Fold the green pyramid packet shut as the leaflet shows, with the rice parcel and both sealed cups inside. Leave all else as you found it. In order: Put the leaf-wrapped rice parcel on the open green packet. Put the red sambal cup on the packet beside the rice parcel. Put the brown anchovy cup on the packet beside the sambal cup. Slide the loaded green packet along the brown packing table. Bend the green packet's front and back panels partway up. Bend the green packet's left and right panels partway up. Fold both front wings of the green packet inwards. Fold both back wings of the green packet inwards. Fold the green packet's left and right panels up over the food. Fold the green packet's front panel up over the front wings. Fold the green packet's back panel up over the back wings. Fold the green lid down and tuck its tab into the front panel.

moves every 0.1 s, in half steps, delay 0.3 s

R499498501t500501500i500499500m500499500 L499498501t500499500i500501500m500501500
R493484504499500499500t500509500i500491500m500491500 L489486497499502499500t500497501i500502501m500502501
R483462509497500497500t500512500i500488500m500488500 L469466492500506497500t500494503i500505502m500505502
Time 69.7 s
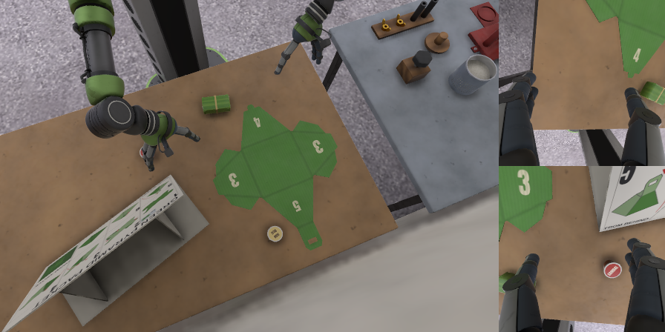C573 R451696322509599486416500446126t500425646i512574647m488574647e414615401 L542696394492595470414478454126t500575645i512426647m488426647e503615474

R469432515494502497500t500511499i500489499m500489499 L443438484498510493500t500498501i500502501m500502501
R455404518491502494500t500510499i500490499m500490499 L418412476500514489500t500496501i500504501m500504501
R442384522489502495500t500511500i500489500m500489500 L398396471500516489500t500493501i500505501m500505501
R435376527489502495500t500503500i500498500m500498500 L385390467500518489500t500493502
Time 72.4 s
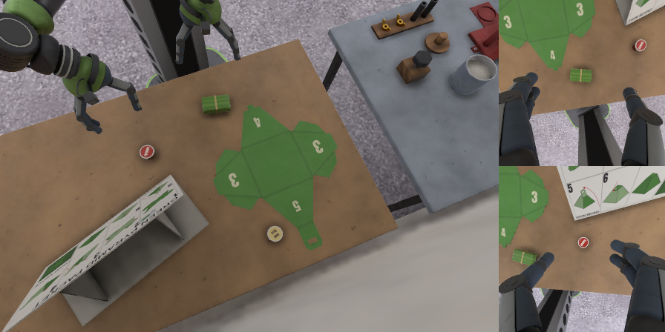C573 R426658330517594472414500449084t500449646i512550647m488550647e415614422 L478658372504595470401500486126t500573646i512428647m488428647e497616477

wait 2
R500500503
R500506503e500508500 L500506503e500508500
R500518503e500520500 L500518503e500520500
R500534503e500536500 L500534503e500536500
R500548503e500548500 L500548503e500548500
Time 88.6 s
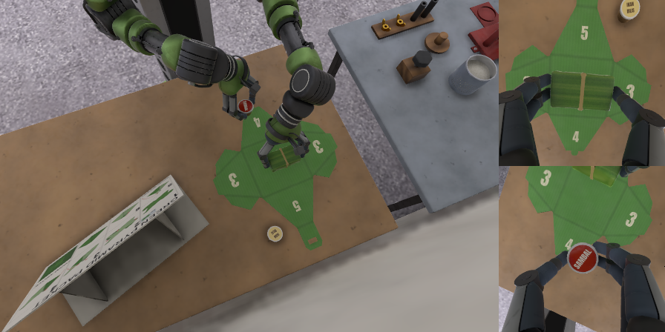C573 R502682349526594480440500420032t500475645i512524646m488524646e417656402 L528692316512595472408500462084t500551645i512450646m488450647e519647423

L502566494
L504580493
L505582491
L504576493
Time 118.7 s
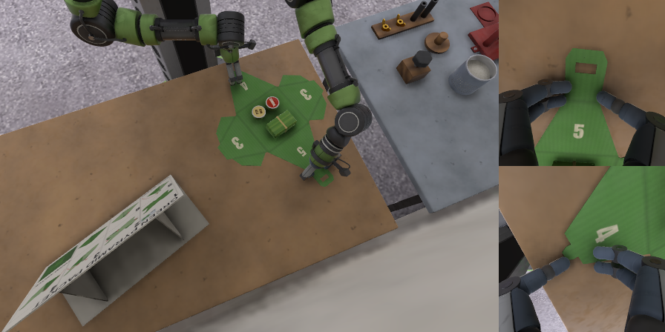C573 R491718397508596474529473408028t500476628i512521629m488522629e406655396 L558721316507599492421501438036t500528629i512479629m488472631e536631404

R508452497478500492500t500505499i500498500m500498500
R509446492480500493500
R508458494t500503499i500500501
R507474495491502498500i500501500
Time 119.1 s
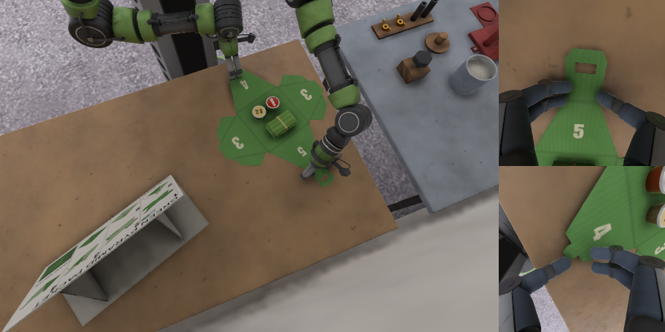C573 R492713397512593464528462412025t500477628i512518629m488519629e404654394 L558721316507599492421501438036t500528629i512479629m488472631e536630404

hold
hold
Rt500502500
hold
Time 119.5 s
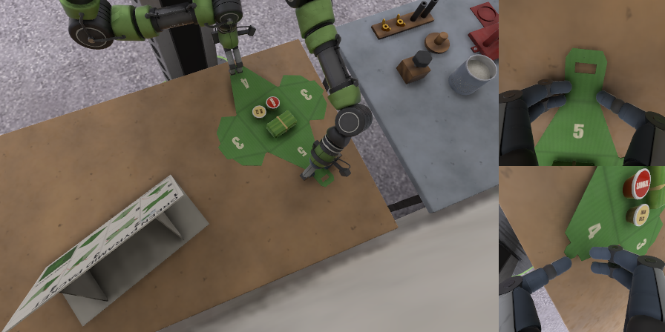C573 R492708396513590459528457414024t500478628i512519630m488519629e404654394 L559721316507599492421501438036t500528629i512479629m488472631e536630404

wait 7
R505492497 L496492507495500496500
R510484495 L496478507489502491500
R512474492501500496500 L494460510478502483500
R513466488501500493500 L488444516466502475500
R514460483503500484500 L482430524457500467500
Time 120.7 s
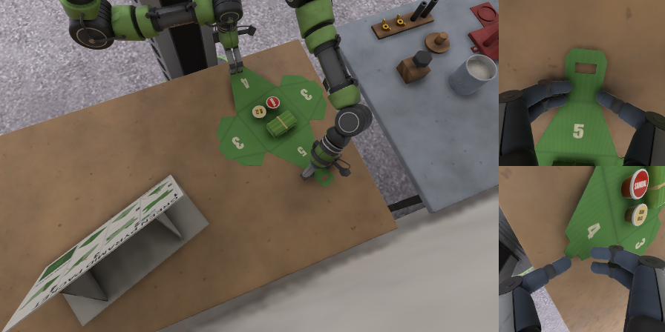C573 R493707396513590458527457414025t500477628i512519629m488519629e405655394 L559720316508599491421501439036t500528629i512479629m488471631e535633407

R514456478504500480500 L475418534449500461500
R517454472507500474500 L467414543448498460500
R519456469507502474500 L461414551449500461500i500501500m500508497
R519460469507502474500t500503499i500499500 L457418555449500464500
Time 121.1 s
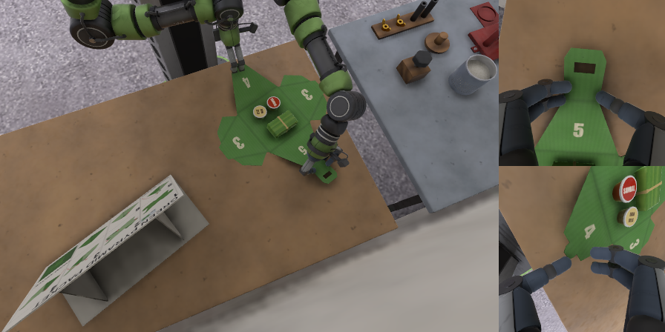C573 R495702394517590460526457414024t500478628i512519629m488519629e404654394 L558712317521594473420501439036t500527629i512479629m488471632e526646425

R519466469505502476500i500498500m500499500 L456428560454500465500
R515474473504500480500t500503499m500498500 L458442557458500469500
R513482479503500484500t500503500i500497500m500498500 L464458551466500475500
R508488488t500503500m500498500 L475474534
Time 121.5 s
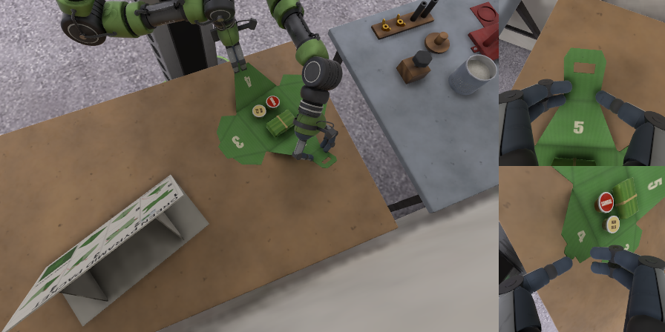C573 R497696391528589463520457412023t500479628i512519629m488519629e400654396 L554700323538579452421501439035t500527629i512479629m488471632e518653442

Rt500503500i500497500m500498500 L486486519488500492500m500509496
R501498498500500497500t500498502i500502501m500501501
Rt500497503
Rt500496503m500502501
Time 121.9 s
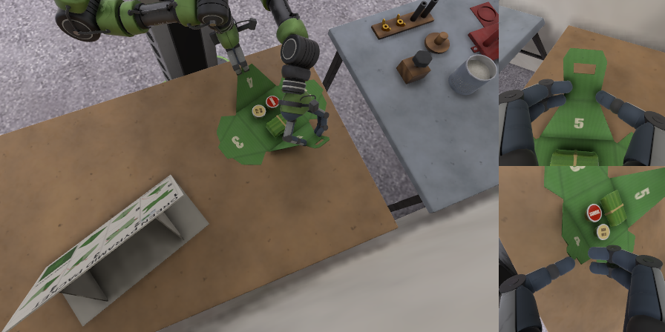C573 R500692387536587466516458411017t500483627i512516629m488517629e398653398 L548692330548562438421501439035t500527629i512479629m488471632e512656458

R499500502m500501501
R495506509500500506500t500488502i500509501m500509501 L505506494506498505500t500497499m500505498
R486516522500498516500t500478504i500517504m500517504 L517518480518498513500t500501500m500501500
R479530533502498525500t500475506i500517506m500517506 L529532467528498522500t500502500i500498500m500498500
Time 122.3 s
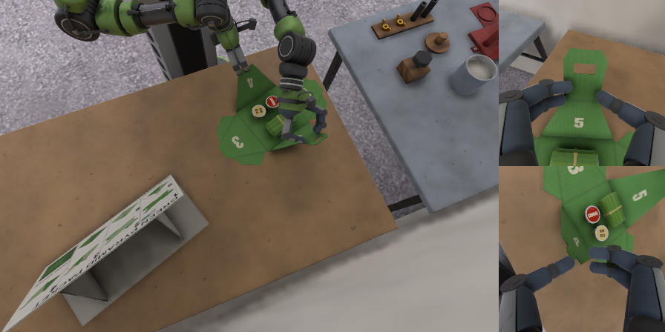C573 R500692387537586466516458411019t500481629i512517630m488518630e398653398 L548691331549560437421501439035t500527629i512479629m488471631e511656460

R477542538504496532500t500480505 L536544459534500527500t500503500i500497500m500497500
R469532539505498531500t500488503 L534544458534500527500t500509506i500487505m500490507
R453506541t500503501 L528540468528500522500i500486507m500493506
R448484523505506510500t500509499 L512514486521500516500t500506505m500496504
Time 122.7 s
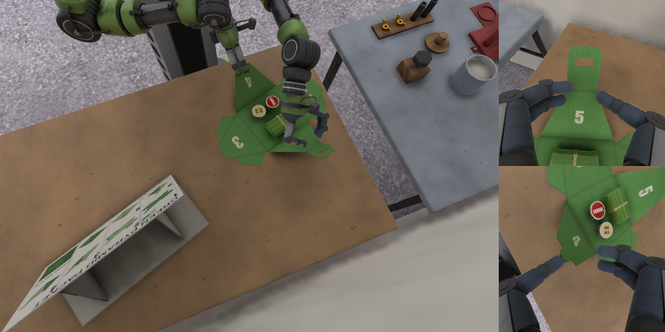C573 R498695390530589466520460411058t500458635i512533635m488533635e401654397 L550695327545569443421501439037t500528629i512479629m488471631e514655450

R453480490509516502500t500510499 L492478512
R461486444516530500500 L487456536508500507500i500498501
R465490403521546500500 L497456558508500509500
R468492376525556498500 L517466584512500513500
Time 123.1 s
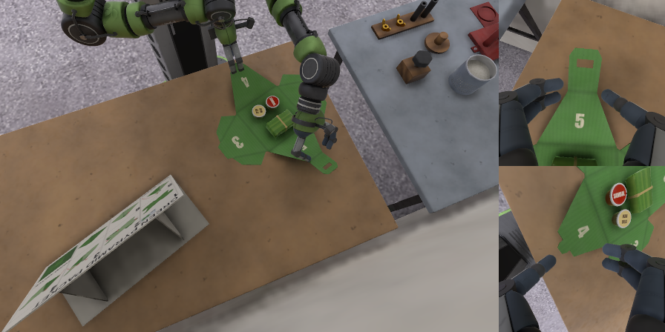C573 R491696395520593468524464410061t500458636i512536636m488536637e398653396 L554701323536582455421501439056t500537635i512465636m488463637e519653440

R473496364527562497500 L534470613517502520500
R484502358527564497500 L539478638523502525500
R495510357527566497500 L534486652525502530500
R509516356527566497500 L523504659525502530500
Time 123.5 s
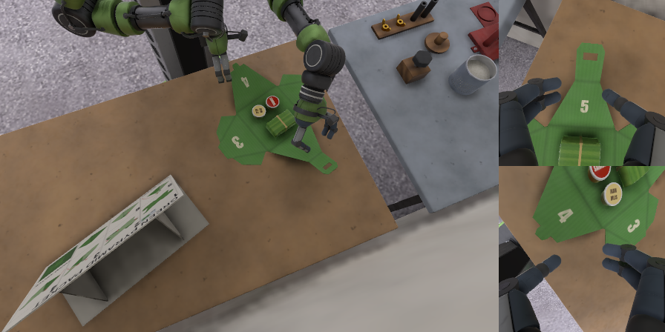C573 R485695380513596476501476403057t500462636i512536636m488536637e399653406 L554694332531586459421500439057t500537636i512464636m488463637e518654447

R517524356527564497500 L511522661526502528500
R523530358527564497500 L502538659527502529500
R524538367527564497500 L496548656527502529500
R520548390525562498500 L495558639525502530500
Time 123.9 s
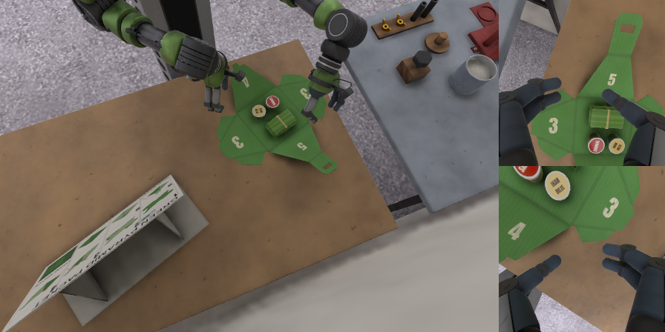C573 R485697358509599488466491406057t500462636i512536636m488536637e414655405 L559693356517594470420495440057t500537636i512464636m488463637e516656456

R515558420523556499500 L494574609524502527500
R508562451518546497500 L495578575521502524500
R504554474513534498500 L497568543517502517500
R499542489508524499500 L500550521511500512500
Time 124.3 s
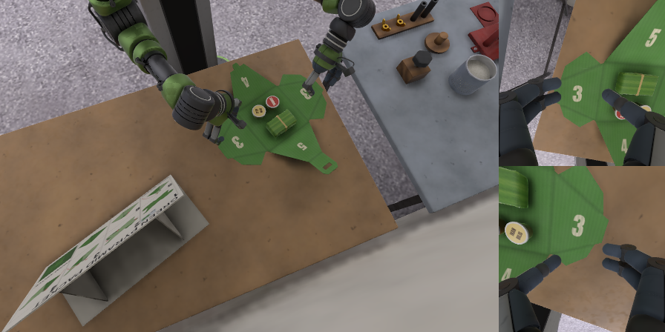C573 R488702340508600499439504421057t500462636i512536636m488536637e423656396 L559699377503598481421491440057t500537636i512464636m488463637e512656461

R500526497 L501532508
R500514500503508500500 L499516504503500503500
hold
L499502502
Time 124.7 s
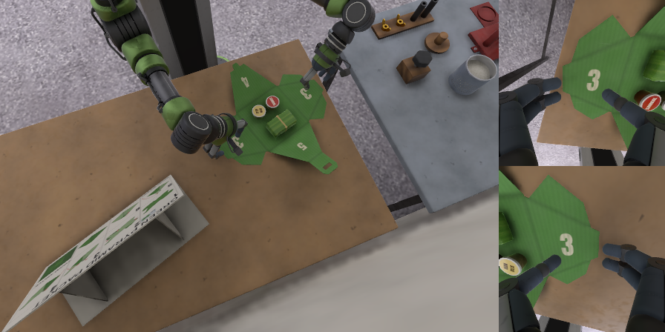C573 R489711334509599507424511436057t500462636i512536636m488536637e425656392 L558710387492599491421488439057t500537636i512464636m488463637e513656461

hold
hold
hold
R499514502498500499500 L500514500502500501500
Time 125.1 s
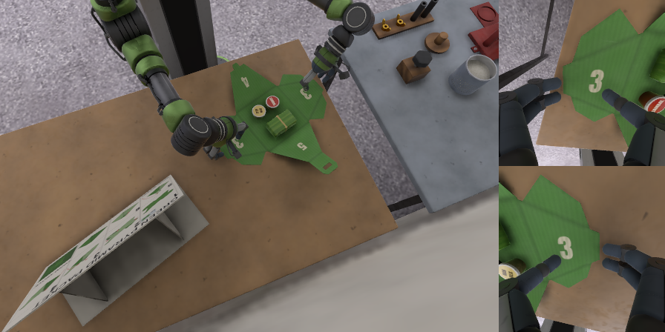C573 R489713333509599508421512439057t500462636i512536636m488536637e425656392 L558713387491599492422488439057t500537636i512464636m488463637e513656461

R497526503 L498528499
R497532503 L498534499
R499528504 L497528497
R503518505 L495516496
R508510507 L491508495
